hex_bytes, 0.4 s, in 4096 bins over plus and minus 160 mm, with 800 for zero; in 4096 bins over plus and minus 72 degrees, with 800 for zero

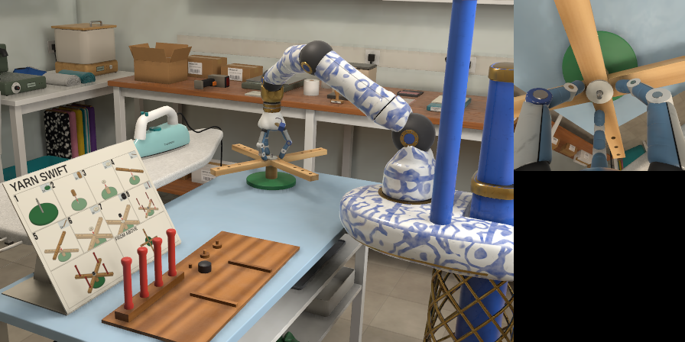R 58 584 2050, 1 100 0, -98 1 18, 54, tips 0 -33 146, 30 17 146, -32 19 146. Base. Camera 1465, 0 30 95, 100 -2 0

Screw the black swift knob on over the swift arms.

95881B6287FA7FD769A378008008007DC7E67FB8267E67FE800800800
